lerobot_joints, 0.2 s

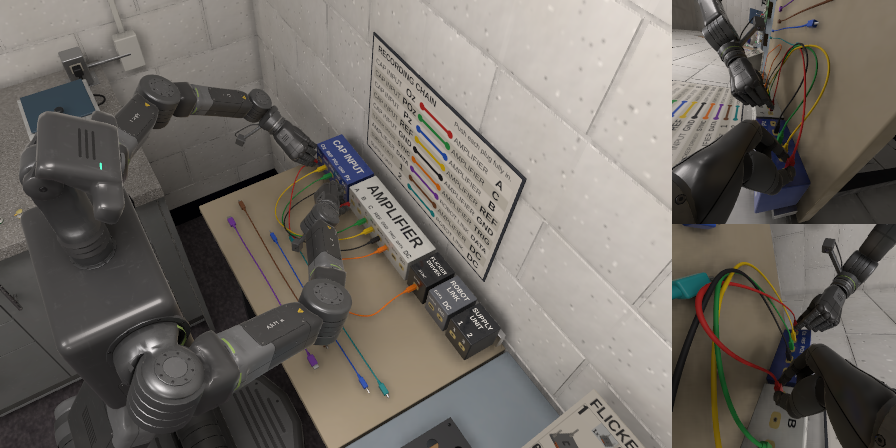R joints 64 -9 -98 53 20 -20 2, 559 217 48, 72 5 -70, 1 100 8, 0, tips 14 36 124, 17 57 126, 7 45 63, -10 43 56, -22 42 51. L joints 71 54 -107 50 -9 52 25, 563 402 49, 61 -11 -78, 7 99 -8, 0, tips 16 -36 124, 16 -57 126, 6 -45 63, -10 -43 57, -22 -42 52. Torso joints 353. Base. Camera 80 -592 1209, 30 52 -80, 87 -49 0
{"right_j1.pos": 63.8, "right_j2.pos": -8.6, "right_j3.pos": -98.1, "right_j4.pos": 52.7, "right_j5.pos": 20.0, "right_j6.pos": -20.4, "right_j7.pos": 2.3, "right_grip.pos": 0, "right_thumb_x.pos": 14.3, "right_thumb_y.pos": 36.1, "right_thumb_z.pos": 124.1, "right_index_x.pos": 16.6, "right_index_y.pos": 57.1, "right_index_z.pos": 125.5, "right_middle_x.pos": 6.6, "right_middle_y.pos": 44.9, "right_middle_z.pos": 63.2, "right_ring_x.pos": -10.0, "right_ring_y.pos": 43.3, "right_ring_z.pos": 56.2, "right_little_x.pos": -21.7, "right_little_y.pos": 41.6, "right_little_z.pos": 51.2, "left_j1.pos": 71.3, "left_j2.pos": 54.0, "left_j3.pos": -106.8, "left_j4.pos": 50.0, "left_j5.pos": -9.2, "left_j6.pos": 51.6, "left_j7.pos": 25.4, "left_grip.pos": 0, "left_thumb_x.pos": 16.2, "left_thumb_y.pos": -36.0, "left_thumb_z.pos": 123.9, "left_index_x.pos": 15.9, "left_index_y.pos": -56.9, "left_index_z.pos": 125.9, "left_middle_x.pos": 6.5, "left_middle_y.pos": -44.7, "left_middle_z.pos": 63.1, "left_ring_x.pos": -10.2, "left_ring_y.pos": -42.9, "left_ring_z.pos": 56.7, "left_little_x.pos": -22.2, "left_little_y.pos": -42.0, "left_little_z.pos": 51.5, "t1.pos": 353.4, "forward.pos": 0.0, "left.pos": 0.0, "turn_left.pos": 0.0}

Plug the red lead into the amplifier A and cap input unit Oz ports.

{"right_j1.pos": 63.9, "right_j2.pos": -8.7, "right_j3.pos": -98.1, "right_j4.pos": 52.2, "right_j5.pos": 20.1, "right_j6.pos": -20.2, "right_j7.pos": 2.2, "right_grip.pos": 1, "right_thumb_x.pos": 14.8, "right_thumb_y.pos": 52.6, "right_thumb_z.pos": 118.0, "right_index_x.pos": 19.0, "right_index_y.pos": 40.6, "right_index_z.pos": 118.5, "right_middle_x.pos": 6.6, "right_middle_y.pos": 44.9, "right_middle_z.pos": 62.7, "right_ring_x.pos": -10.3, "right_ring_y.pos": 42.6, "right_ring_z.pos": 55.8, "right_little_x.pos": -21.1, "right_little_y.pos": 40.8, "right_little_z.pos": 51.5, "left_j1.pos": 71.2, "left_j2.pos": 53.8, "left_j3.pos": -106.7, "left_j4.pos": 49.6, "left_j5.pos": -9.1, "left_j6.pos": 51.6, "left_j7.pos": 25.3, "left_grip.pos": 0, "left_thumb_x.pos": 17.7, "left_thumb_y.pos": -53.5, "left_thumb_z.pos": 117.4, "left_index_x.pos": 19.4, "left_index_y.pos": -38.4, "left_index_z.pos": 119.0, "left_middle_x.pos": 6.4, "left_middle_y.pos": -44.1, "left_middle_z.pos": 63.9, "left_ring_x.pos": -10.2, "left_ring_y.pos": -42.9, "left_ring_z.pos": 55.7, "left_little_x.pos": -21.9, "left_little_y.pos": -42.0, "left_little_z.pos": 51.7, "t1.pos": 353.4, "forward.pos": 0.2, "left.pos": 0.0, "turn_left.pos": 0.0}
